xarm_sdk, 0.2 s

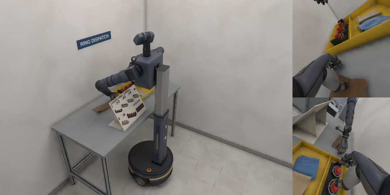R 432 -280 212, 0 0 -100, 26 97 0, 52, tips 15 13 124, 21 80 125, 4 81 125, -13 80 122, -27 83 109. L 500 -33 18, 3 -9 -100, -32 94 -9, 52, tips 15 -14 124, 21 -80 125, 4 -80 125, -13 -81 122, -28 -83 109. Base. Camera -777 1541 1246, 41 -76 -51, -88 -47 0
right.set_servo_cartesian([431.8, -279.6, 212.5, -179.8, 0.2, 165.0])
right.set_gripper_position(462)
right.move_thumb(14.9, 13.4, 124.3)
right.move_index(21.4, 80.5, 125.4)
right.move_middle(4.0, 80.6, 125.5)
right.move_ring(-12.6, 80.2, 122.0)
right.move_little(-27.5, 82.7, 109.2)
left.set_servo_cartesian([500.3, -33.3, 18.4, -174.7, 0.1, -161.0])
left.set_gripper_position(458)
left.move_thumb(15.2, -13.5, 124.3)
left.move_index(20.7, -80.1, 125.1)
left.move_middle(3.7, -80.4, 125.1)
left.move_ring(-12.5, -80.7, 121.9)
left.move_little(-27.6, -82.7, 108.9)
base.move(0.0, 0.0, 0.0)

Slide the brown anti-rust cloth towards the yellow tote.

right.set_servo_cartesian([432.2, -274.0, 210.3, -179.8, 0.2, 164.5])
right.move_thumb(14.9, 13.3, 124.3)
right.move_index(21.4, 80.6, 125.3)
right.move_middle(4.1, 80.7, 125.5)
right.move_ring(-12.6, 80.3, 122.0)
right.move_little(-27.5, 82.9, 109.1)
left.set_servo_cartesian([500.5, -33.5, 23.3, -174.5, 0.1, -161.0])
left.set_gripper_position(451)
left.move_thumb(16.4, -14.1, 124.4)
left.move_index(20.7, -80.2, 125.1)
left.move_ring(-12.5, -80.9, 121.9)
left.move_little(-27.5, -82.9, 108.9)
